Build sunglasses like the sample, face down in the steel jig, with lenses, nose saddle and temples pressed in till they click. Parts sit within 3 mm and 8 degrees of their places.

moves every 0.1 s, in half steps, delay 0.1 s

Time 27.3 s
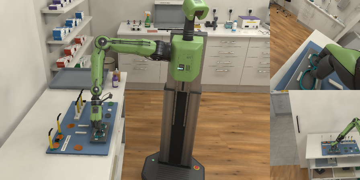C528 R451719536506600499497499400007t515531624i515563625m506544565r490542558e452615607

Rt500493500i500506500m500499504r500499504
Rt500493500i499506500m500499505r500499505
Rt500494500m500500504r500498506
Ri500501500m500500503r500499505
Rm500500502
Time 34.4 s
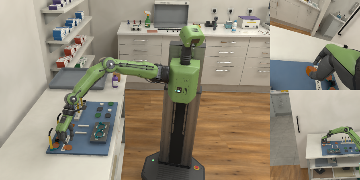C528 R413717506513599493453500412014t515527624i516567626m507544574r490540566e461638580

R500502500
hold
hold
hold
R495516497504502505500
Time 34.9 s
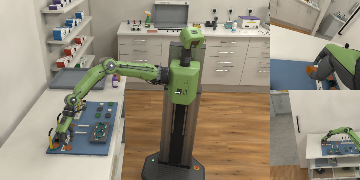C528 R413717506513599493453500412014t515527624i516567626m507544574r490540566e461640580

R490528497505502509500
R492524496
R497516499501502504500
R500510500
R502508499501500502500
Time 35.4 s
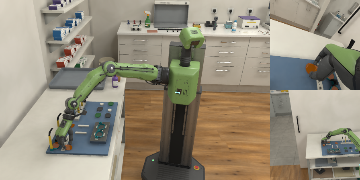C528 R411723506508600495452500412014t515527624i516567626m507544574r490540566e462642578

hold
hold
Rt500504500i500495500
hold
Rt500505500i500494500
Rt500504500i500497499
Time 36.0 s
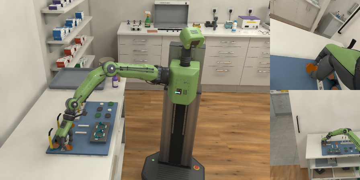C528 R411723505507600496452499412010t515529624i515565626m507544574r490540566e462642577

Rt500503499i501494498
Rt500508498i501490497m500500497r500500498
Rt501511496i502486496r500500497
Rm500500497
Rm500500497r500500497
Rm500500497r500500497
Rm500500497
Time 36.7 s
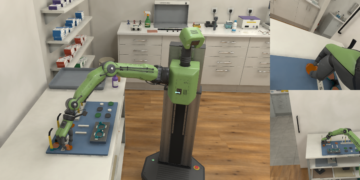C528 R412723505507600496452500412010t515529624i515564626m507544571r490540563e462643577

R501502502m500500497r500500497
R501498502
R501494502499500498500m500500497r500501497
R500488500499500496500
R501484502m500500497r500501498
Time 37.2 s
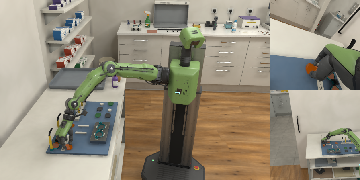C528 R412723506508600495452500412010t515528624i515564626m507544567r490541559e462642578

R502488506499498496500
R503494509499498496500m500501498r500501499
hold
hold
hold
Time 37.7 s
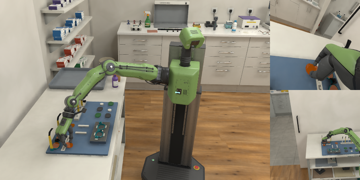C528 R412720507511599494453500412011t515528624i515564626m507545563r490542557e461641580

hold
R501494502
R501486502
R500476500e499476503
R500466500e501464502
R502454499e499454503
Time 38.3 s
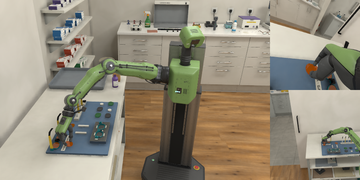C528 R412718507511599494453500412011t515528624i515564626m507545563r490542557e461639580

R503448501e499454504
R501442502e499452504
R501448502500502500500e499454503
R503452501e501454502
R503454501e500456500
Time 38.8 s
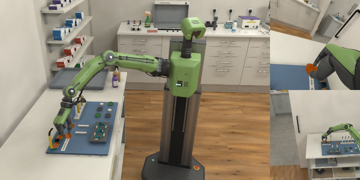C528 R412704507512599494453500412011t515528624i515564626m507545563r490542556e461626580

R502452499e500454500
R503452501e500456500
R503454501e501454502
R503456501e500456500
R503456501e500456500
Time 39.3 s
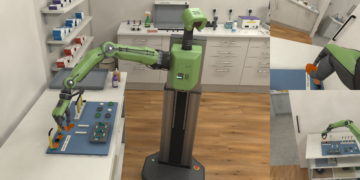C528 R412691507512599494453500412011t515528624i515564626m507545563r490542556e461614580

R503452501e500456500
R503450501e501454502
R503454501e500456500
R503454501e500456500
R500452500e500456500
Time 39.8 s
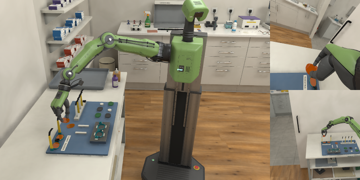C528 R412679507512599494453500412011t515528624i515564626m507545563r490542556e461601580

R500452500e500456500
R503456501e500456500
R503460501e500456500
R503470501e500462500
R503480501e500478500
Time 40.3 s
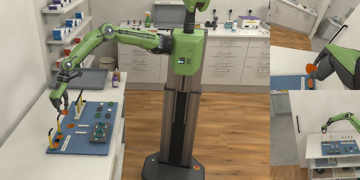C528 R412667507511599494453500412011t515528624i515564626m507545563r490542556e461589580

R500490500
hold
hold
hold
hold
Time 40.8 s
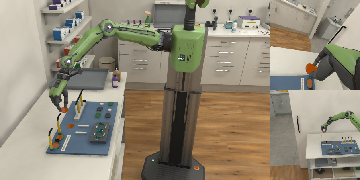C528 R412664507511599494452500412011t515528624i515564626m507545563r490542556e461585580

R500512513494504502500
R501526527488508502500
R503540541480512503500
R510546549475516502500
R519552555473520503500
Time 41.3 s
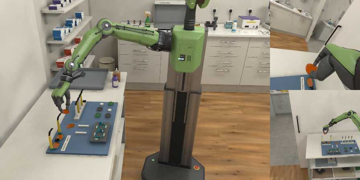C528 R412671513509598483447490416011t515528624i515564626m507545563r490542556e458587589

R522554554474524505500
R528554552476526504500
R529550549478528503500
R533548546482530504500
R533546542486532503500
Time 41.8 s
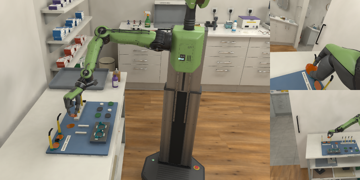C528 R419685526498592460429471436011t515528624i515564626m507545563r490542556e452603617

R534544537489534499500
R534542533491536499500
R535540528495536497500
R536538526501536496500
R537536521504536492500
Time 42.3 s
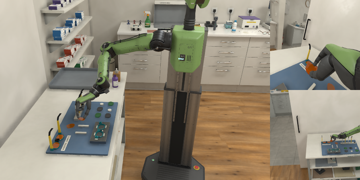C528 R428696535485589456412468464011t515528624i515564626m507545563r490542556e458633634

R536534518505534490500
R535532516509534489500
R536528513510532486500
R535526511512530485500
R535522511514530485500
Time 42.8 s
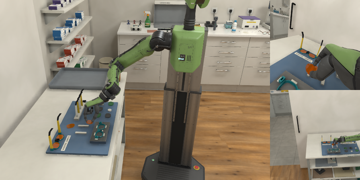C528 R438705540483593467403479492011t515528624i515564626m507545563r490542556e471660633

R537520511515530482500
R537518511515528482500
R534518514515524482500
R530518515516520484500
R525514513513514487500
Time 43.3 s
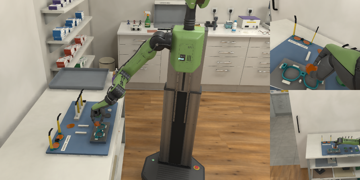C528 R448711544492598484401494515011t515528624i515564626m507545563r490542556e481674623

R518510509509510490500
R510506505
hold
hold
hold
hold
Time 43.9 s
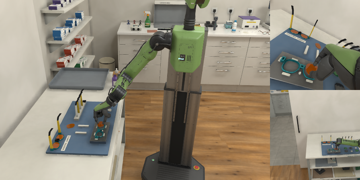C528 R451713545497599490402499521011t515528624i515564626m507545563r490542556e484677619

R502498499500502500500
hold
R502500499
hold
R502500499
hold
R502500499500500500500
hold
R500508500e499508498
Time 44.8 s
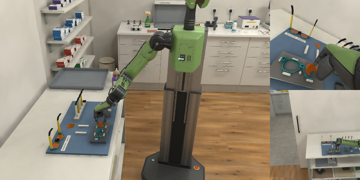C528 R452713545497599490402499521011t515528624i515564626m507545563r490542556e485677618

R500518500e499520498
R500522500e499524498
R499514498e499516498
hold
hold
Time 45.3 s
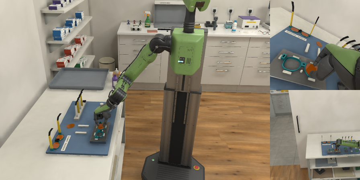C528 R451716545497599490402499521011t515528624i515564626m507545563r490542556e485681618

Rr499501499
Rt501510498i502489497m500499501r499500500
Rt500504499i500497499m499501504r500499505
Rt500498500i500504500m499499509
Rt500496500i500506500m500499505r501497507
Rt500495500i500506500m500500503r500499506
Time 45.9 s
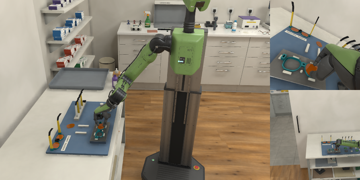C528 R451716545497599490402499521011t515529624i515564626m506545567r490542560e485681618

Rt500497500i500503500m500500502
hold
Rm500500502r500500501
Rm500500502
Rm500500502
hold
Rm500500501
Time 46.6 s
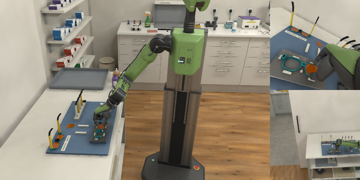C528 R452716545497599490402499521017t515524624i516570626m506544573r490540566e485681618

hold
R500496500
R500492500
R500486500501500502500
R500480500t500501500i499498500
R487480498501504504500t500503500i500496499
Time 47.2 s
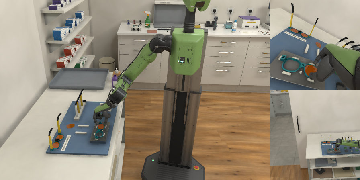C528 R451714545496599490402498521017t515524624i516570626m506544574r490540566e484681618

R465486495503510503500t500501500i500498500
R439496493505520503500
R416506497507528502500
R404512503508532499500
R398516511508536497500
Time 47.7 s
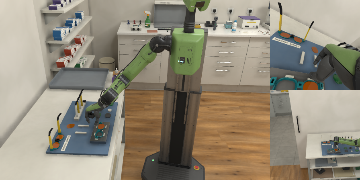C528 R437713545493600495407495537015t515526624i515568626m506544574r490540566e480678611

R396516518506536498500
R398516524505536496500
R408514527503536495500
R419512530499532496500
R440512529497524499500
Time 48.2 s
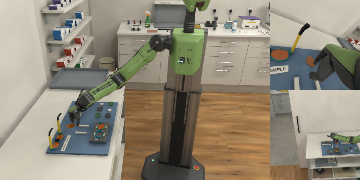C528 R411718550498600502425497566015t515525624i515568626m506544574r490540566e474670596

R464514525499518498500
R484510516499510498500
R496504506
hold
hold
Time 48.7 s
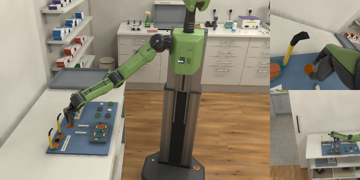C528 R404720554500600501432499574015t515525624i515568626m506544574r490540566e472665590

R503506501
R503512501498502501500
R502516499
R500514500
hold
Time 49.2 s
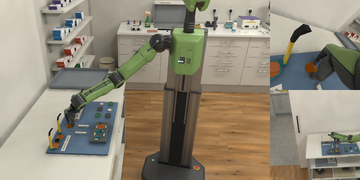C528 R404723554500600500433500574015t515525624i515568626m506544574r490540566e472665590

hold
Rt500503500i500495500
Rt500504500i500494500
Rt500504500i500494500
Rt500504500i501493499
Rt500502500i500495499
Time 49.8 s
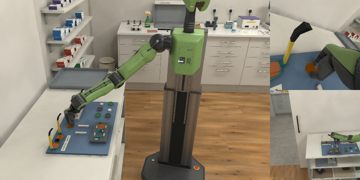C528 R404723555500600500433500574011t515528624i515564626m506544574r490540566e472665590

Rt501506498i501492497m500500499r500500498
Rt501511497i502488496m500500497r500500497
Rt501511497
Rt501507498i501492498m500500497r500500497
Rt501505499i500494499m500500497r500500497
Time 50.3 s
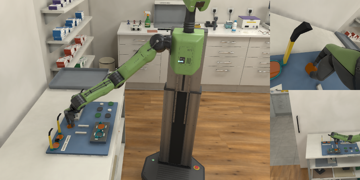C528 R404723555500600500433500574011t514527624i516563626m506544572r490540564e472665590

Rm500500497
Rm500500497r500501498
Rt502506499i501494498r500501498
Rt502508498i501492497m500500498
R500498500t502510498m500500497r500501498
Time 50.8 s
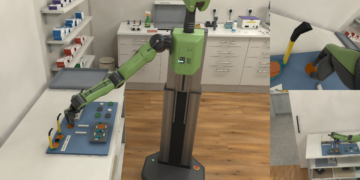C528 R404723554500600500433500574011t514527625i515562626m507544567r490541560e472665590

R499492498t502506499i501495499
R499486498m500500499
R501482497502498499500m500500501r500500501
R504484492502492499500t501506499
R509484484501486502500
